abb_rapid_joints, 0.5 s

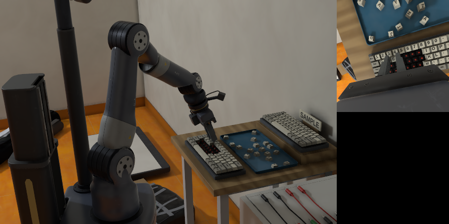R joints -50 23 101 -16 40 42, 376 312 53, 32 10 -94, 32 -95 1, 18. Torso joints 373. Camera 300 -1347 816, -4 93 -37, 100 2 -6
MoveAbsJ [-49.7,23.0,100.8,-16.0,40.3,41.6], vmax, fine, tool0;
g_MoveTo 18.4;
Set_torso [373.0];

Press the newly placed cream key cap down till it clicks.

MoveAbsJ [-49.6,22.9,100.5,-15.8,40.8,41.3], vmax, fine, tool0;
g_MoveTo 6.4;
